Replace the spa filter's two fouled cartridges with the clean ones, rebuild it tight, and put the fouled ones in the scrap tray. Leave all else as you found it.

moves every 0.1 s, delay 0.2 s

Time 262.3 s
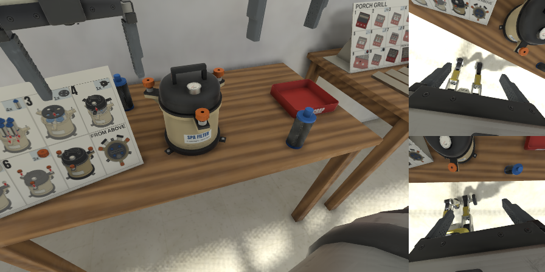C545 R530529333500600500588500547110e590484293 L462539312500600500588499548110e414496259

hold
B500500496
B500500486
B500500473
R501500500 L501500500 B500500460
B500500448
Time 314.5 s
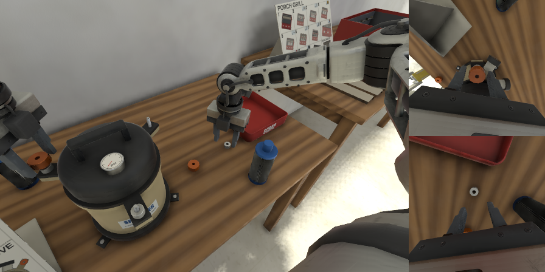C545 R515615355500600500589500454048e575535326 L419582311500600501525500597048e390513246

R478462456499491500500 L500501500500561500500e498506500
R478463455499489499500 L500501500500561500500
R478464455499488499500 L500500500500561500500
R478465454499489500500 L500500500500560500500e499504500
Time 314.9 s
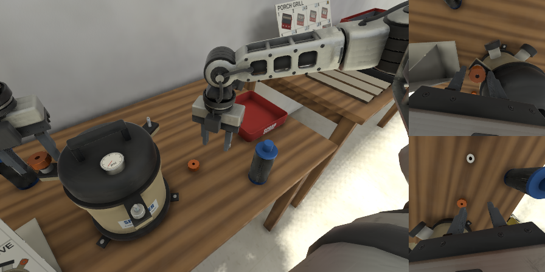C545 R506599337499600500593501463048e576529325 L419582311500600500591500541048e389516246

R476466454500489500500 L500501500500560500500
R475467453500489500500 L501500500500561500500
R474469453499490500500e465478504 L500501500499561500500e499504501
R472472453499493500500e458476502 L500500500499560500500
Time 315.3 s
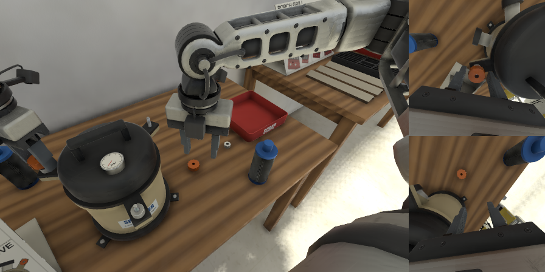C545 R496584317500600501598500480048e568522327 L419582311500600501589500455048e388518246

R470477453e453478500 L500500500500560500500
R468487458e451484498 L500501500500561500500
R467497465 L500500500500561500500
R470508475 L500500500500561500500
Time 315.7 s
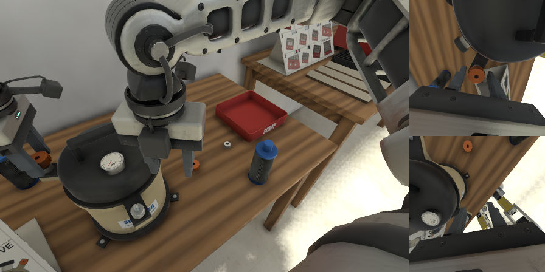C545 R484573297500600501599500488048e551512328 L419582311500600500521500402048e388520246

R475517483 L500501500500560500500e500503501
R484525492 L500501500499560500500
R493528498 L501500501499561500500
R499523500 L501500500500561500500e500503501
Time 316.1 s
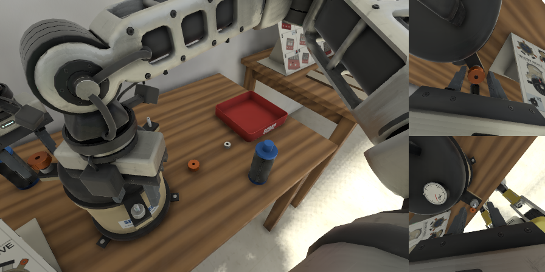C545 R472577287501600500599500488048e532511327 L419582311500600500437500422048e387522246

R500516500 L500500500500556499500
R500508500 L500500500500536499500
hold
L500500500
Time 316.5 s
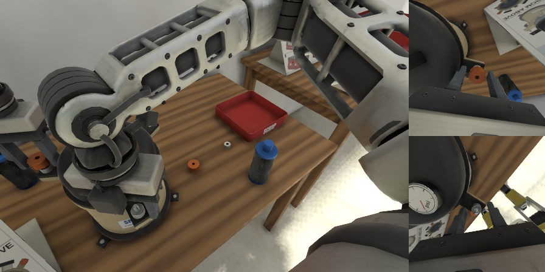C545 R471586287500600500599500488048e529516328 L419582311500600500400500494048e387523246

hold
R500500500500500500460 L500500500500500500460
R500500500500500500460 L500500500500500500460
R500500500500500500464 L500500500500500500460
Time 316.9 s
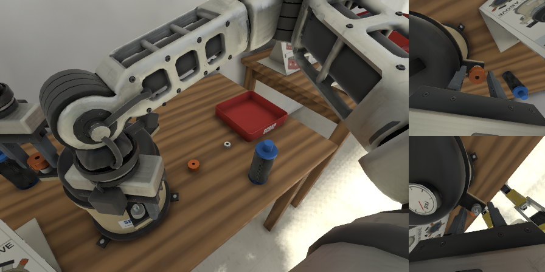C545 R471586287500600500599500488048e529517328 L419582311500600500400500499048e387524246

L501500500500500500490
R500498500 L500500500500496500490
R500489500 L500500500500475500490
R501479500 L501499500500453500500e501494500
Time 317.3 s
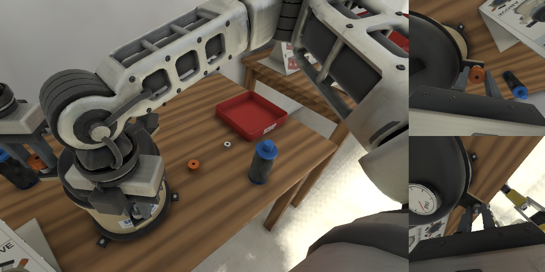C545 R471586287500600500599500488021e529517328 L419582311500600500400500498034e387524246

R502474501 L501499500500442500500
R505476501 L501499500500440501500
R514483502 L501499500500439501500e501495500
R522492504500501500500 L500499501500439501500
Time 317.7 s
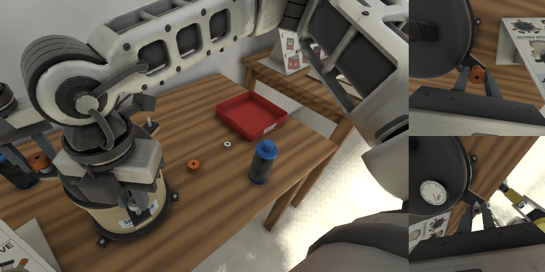C545 R471577287500600500599500488021e531513327 L419582311500600500423500436034e388522246

R529508505500504500500e527501504 L500499501500439501500
R532524506500508500500e529508505 L500499501500439501500
R533540505500513500500 L500498501500440501500
R530550504500517500500 L500498501500440501500e502493501
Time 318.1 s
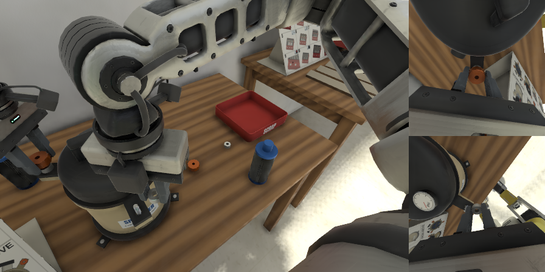C545 R481577289500600500599500484021e539511328 L419582311501600500502500400034e388521246

R525555502500518500500 L500498501500439501500
R519557500500518500500 L500498501500439501500
R512559498500516500500 L500498501500439501500e503493502
R506559496500513500500 L500498501500439501500
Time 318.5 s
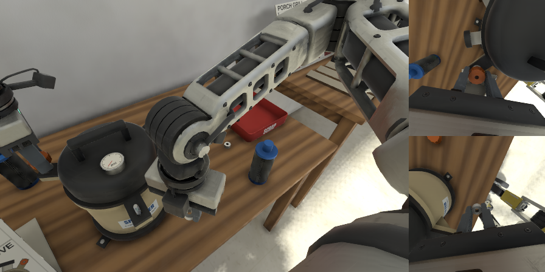C545 R493599290500600500592500460021e549522331 L419582311501600500579500439034e388519246

R501551496500507500500 L499498500500439501500
R499541497 L499498500499440501500e503492501
R499528498 L499497500499440501500
R500516500 L499497500499439501500
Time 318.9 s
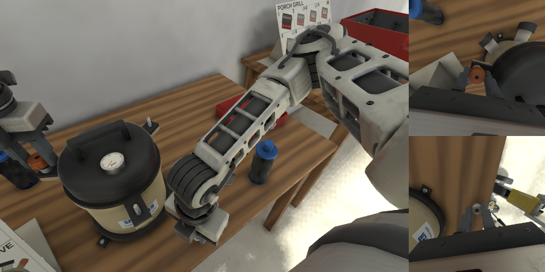C545 R495620289500600500585500447021e547538331 L419582311501600501599499512034e388518246

R500507500 L499497500499439501500e503492501
L500497500499439501500
R500501500 L500497500499439500500e504490501
L500497500499439500500
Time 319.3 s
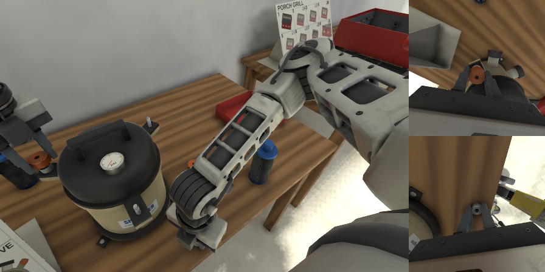C545 R495628288500600500585500447021e546543331 L419582311500600501543499590034e389515246

L500497500499439500500
L500497500499444500500e504491501
L500497500500464500500
hold
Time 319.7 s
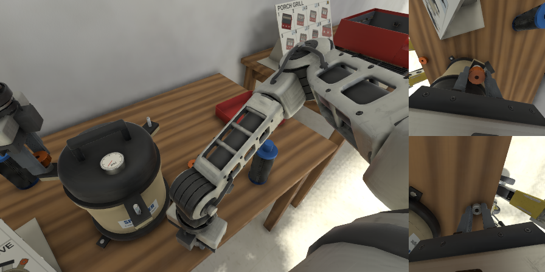C545 R495628288500600500585500447021e546543331 L419582311500600501457499590034e390512246

hold
hold
R500501500500500500527 L500497500500500500514
hold
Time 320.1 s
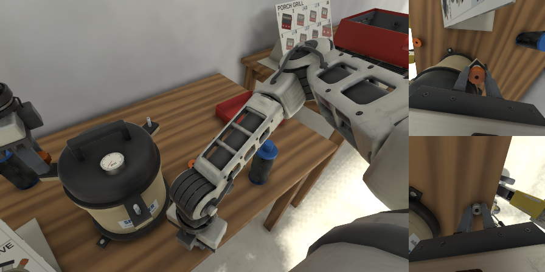C545 R495628288500600500585500447021e546543331 L419582311500600501439499579034e391510246

L500499499499500500500
hold
R500493501 L500501500499513500500
R502481502e504484502 L500501500500537500500
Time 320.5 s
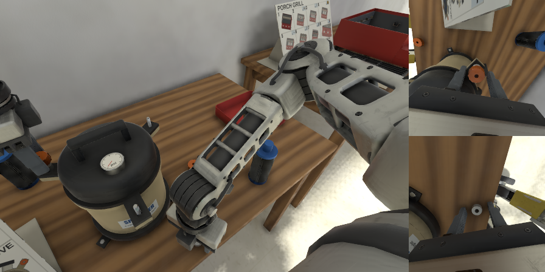C545 R495629288500600500584500447048e546544331 L419581311500600500439499579048e391510246

R507468508 L500501500500554500500
R515458516 L500501499499560500500e497507499
R520452524500504500500 L500501499499561500500
R522450528500510500500 L501500500500561499500e498506500
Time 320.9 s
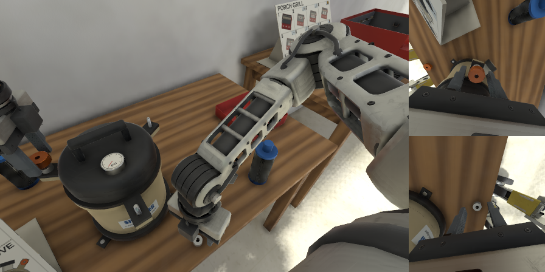C545 R497619291500600500585500447048e549538331 L419582311500600500492500600048e390512246

R523451532500515500500 L500501500500560499500
R522453536500519499500 L500500500500560500500
R521455540500519499500 L500500500500561500500e498505499
R519458543500517499500 L500500500499561500500
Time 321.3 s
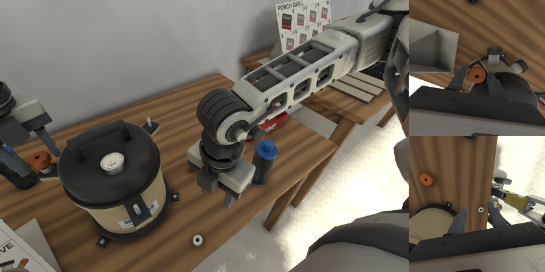C545 R507598303499600500575501434048e570524327 L419582311500600500572500569048e389515246

R518459545500513500500 L500500500500560500500
R518460547 L500501500500560500500e499504500
R516465542 L500501500500561500500
R513472533 L500500501500561500500
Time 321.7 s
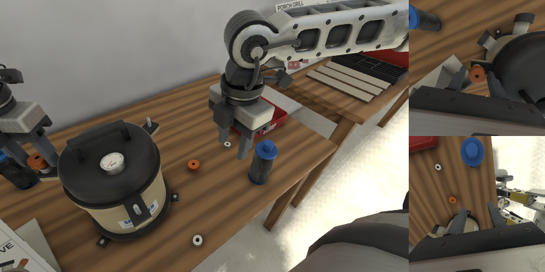C545 R515579322499600500558500419048e586520318 L419582311500600500599500487048e388518246

R508482521 L500500500500560500500e499504500
R503492510 L500500500500560500500
L500500500500561500500
L500501500499561500500e500503501
